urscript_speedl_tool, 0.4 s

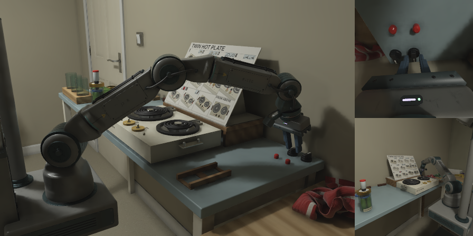R 386 383 926, 28 94 19, -54 -1 84, 28. Base. Camera 412, 0 29 96, 100 0 0

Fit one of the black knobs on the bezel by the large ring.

speedl(in_tool([0.001, 0.000, 0.006, 0.00, 0.00, 0.00]), a=5)
rq_move(191)
set_base([0.000, 0.000, 0.000])
